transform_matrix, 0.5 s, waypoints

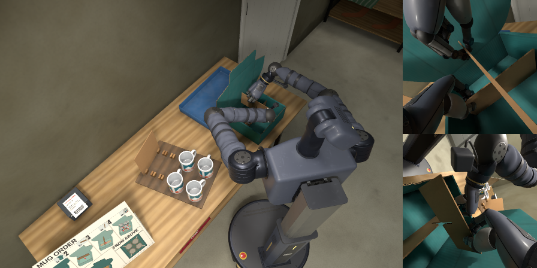R 609 21 170, 31 32 -89, -76 65 -3, 0, tips 15 39 124, 24 54 125, 6 50 125, -10 43 56, -22 42 51. L 528 51 76, 8 7 -99, -81 -58 -11, 0, tips 16 -39 124, 24 -52 125, 6 -51 124, -10 -43 56, -22 -41 51. Base. Camera -395 408 1451, 54 -5 -84, -17 -98 -6
right matrix: -0.576 -0.756 0.312 0.609 -0.685 0.654 0.320 0.021 -0.446 -0.029 -0.895 0.170; gripper: 0.000; thumb: 0.015 0.039 0.124; index: 0.024 0.054 0.125; middle: 0.006 0.050 0.125; ring: -0.010 0.043 0.056; little: -0.022 0.042 0.051
left matrix: 0.580 -0.810 0.083 0.528 -0.814 -0.576 0.074 0.051 -0.012 -0.111 -0.994 0.076; gripper: 0.000; thumb: 0.016 -0.039 0.124; index: 0.024 -0.052 0.125; middle: 0.006 -0.051 0.124; ring: -0.010 -0.043 0.056; little: -0.022 -0.041 0.051
base: 0.000 0.000 0.000

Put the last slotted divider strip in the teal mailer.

right matrix: -0.577 -0.755 0.311 0.609 -0.685 0.655 0.319 0.020 -0.445 -0.029 -0.895 0.134; thumb: 0.012 0.054 0.118; index: 0.023 0.048 0.123; middle: 0.005 0.041 0.120; ring: -0.011 0.043 0.056
left matrix: 0.581 -0.810 0.080 0.528 -0.814 -0.577 0.075 0.052 -0.015 -0.108 -0.994 0.074; thumb: 0.018 -0.056 0.118; index: 0.022 -0.045 0.123; middle: 0.006 -0.043 0.120; ring: -0.011 -0.043 0.056; little: -0.021 -0.041 0.052
